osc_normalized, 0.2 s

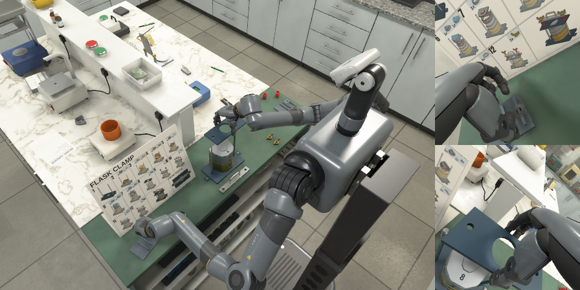R 512 24 1144, 1 1 -100, 100 3 1, 74, tips 16 2 124, 28 93 125, 6 93 125, -13 42 56. L 447 512 944, 0 0 -100, -98 -21 0, 17, tips 17 -23 107, 26 -70 109, 6 -44 75, -13 -40 67. Base. Camera -144 700 2180, 46 -44 -78, -69 -72 0

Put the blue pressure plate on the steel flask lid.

[-0.065, 0.127, -0.021, -0.004, -0.002, -0.004, -0.24, 0.000, 0.000, 0.000, 0.000, 0.000, 0.000, 0.000, 0.000, 0.000, 0.000, 0.000, 0.000, 0.000, 0.000, 0.000, 0.000, 0.000, 0.000, 0.64, 0.000, 0.000, 0.000, 0.000, 0.000, 0.000, 0.000, 0.000, 0.000, 0.000, 0.000, 0.000, 0.000, 0.000, 0.000]
